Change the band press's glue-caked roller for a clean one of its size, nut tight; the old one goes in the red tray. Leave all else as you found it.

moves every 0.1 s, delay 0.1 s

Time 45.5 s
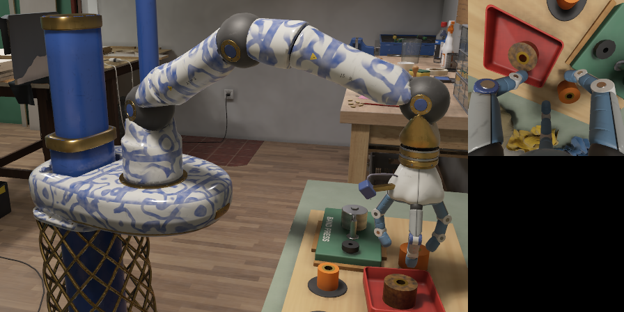C518 R574603451500600500528500596067t500459646i536521646m464521646e505519489

R516500532500505500500
R509500518500504500500
R504500508
hold
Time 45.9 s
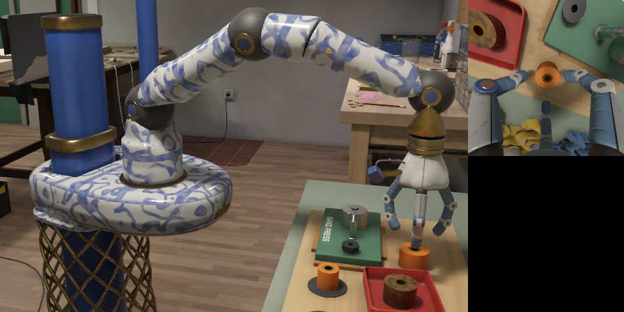C518 R580603462500600499534501594067t500459646i536521646m464521646e508518493

hold
hold
R499506500501500500500
R500514500
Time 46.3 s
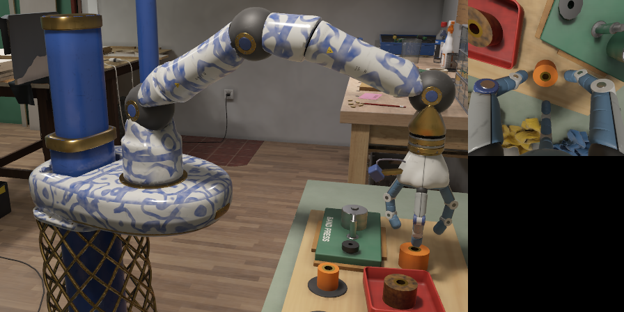C518 R581603463500600500534500594067t500459646i536521646m464521646e508519493

R500520500
R500522500t500502500i498499500m502499500
R500517500t500508500i493496500m507496500
R500510500t500511500i490494500m510494500
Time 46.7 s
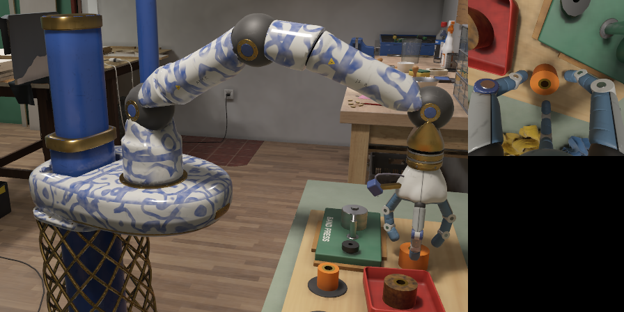C518 R581612463500600500534500594065t500460646i535520646m465521646e510522492

Rt500501500i498499500m501499500
Rt500505499i493496498m506496499
R500500500t500512497i485492495m514492496
Rt500517495i480488492m520488492
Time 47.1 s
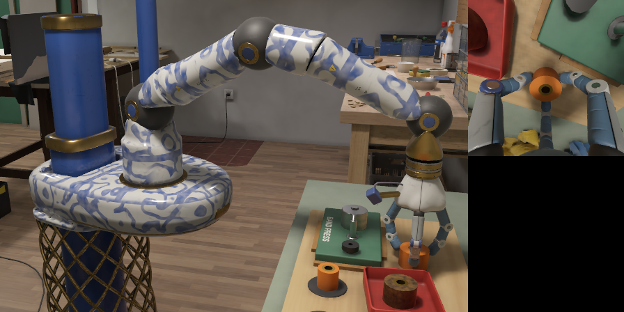C518 R581613463500600500534500594049t500467646i528516646m472516646e510522492

R500499499m518490493
R500495500
R500489500
R500476500
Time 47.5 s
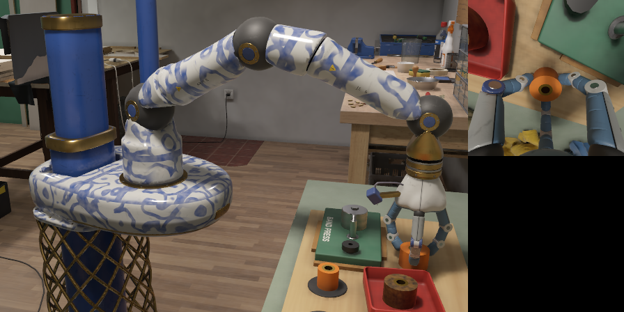C518 R581612463500600500534500594046t500469646i527515645m473515646e510522492

R498464500
R494460504500498500500
R488464509500495500500
R476475517500493500500
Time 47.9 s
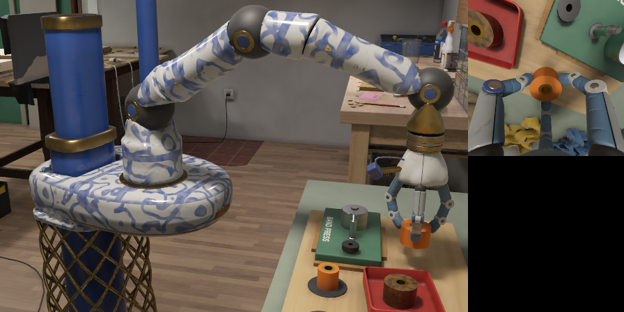C518 R579598464500600500532500595046t500469646i527515645m473515646e505513495

R465488524500493500500e468464508
R459496528500494500500
R459500528500493500500
R468501522501493501500
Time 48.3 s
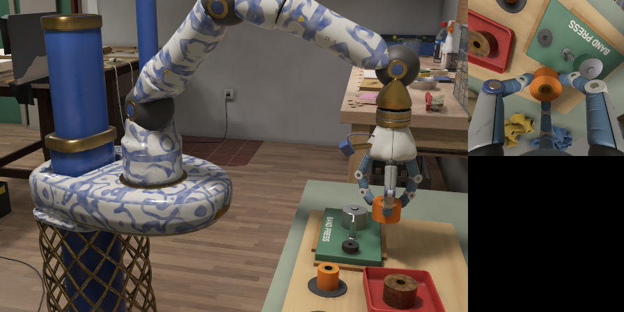C518 R564593474501600499523500597046t500469646i527515645m473515646e491498500

R478501515501494501500
R489501507
hold
hold
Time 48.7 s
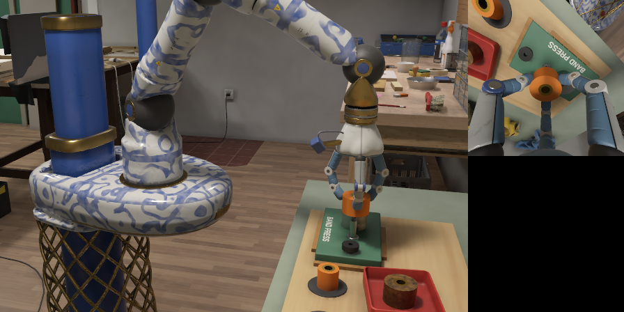C518 R556594480501600500516500599046t500469646i527515645m473515646e487494502

hold
hold
R500501501
R500504501
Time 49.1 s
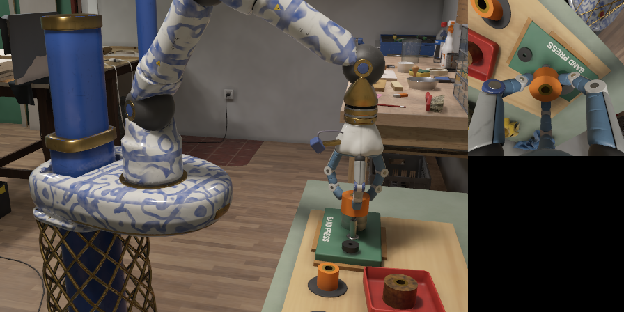C518 R556594480500600500516500599046t500469646i527515645m473515646e487494502

R500509501
R499513501
R499514500
R500514500
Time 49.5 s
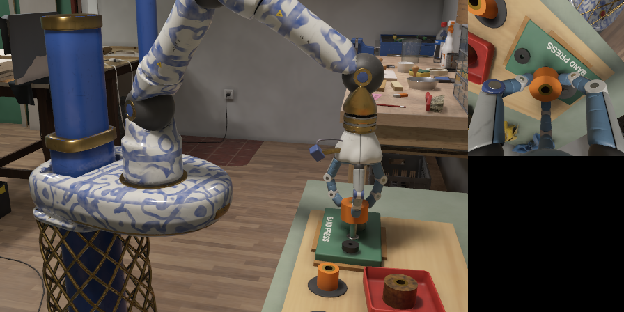C518 R556599481500600500516500599046t500469646i527515645m473515646e488496501

R500515500
R500515500
R500512500
R500509500
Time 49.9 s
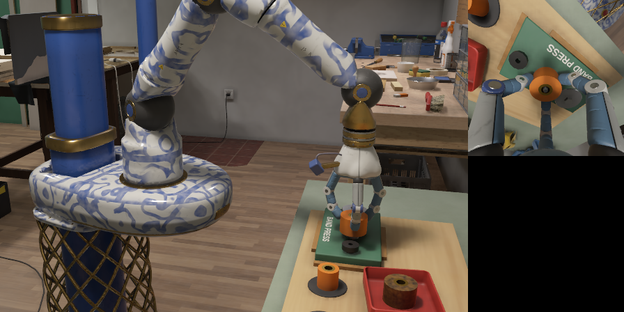C518 R556606481500600500516500599046t500469646i527515645m473515646e491498499

R499506500
hold
R500501500
R500501500
hold
